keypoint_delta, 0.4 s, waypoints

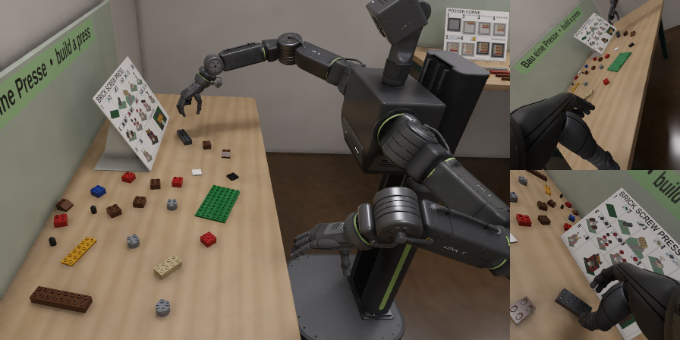R -201 617 1279, 1 100 0, -91 1 -41, 42, tips 13 12 104, 20 67 105, 5 67 105, -9 34 55, -18 32 50. L 173 534 489, 0 100 0, 86 0 -51, 81, tips 13 10 103, 18 -89 104, 3 -90 105, -11 -90 102, -24 -88 86. Base. Camera 737, 4 56 83, 100 -8 0

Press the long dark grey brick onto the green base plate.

R472546512499500508495499494t500498500i500501500m500501500r500500500l500500501 L500500500500500500500500500 B500500500
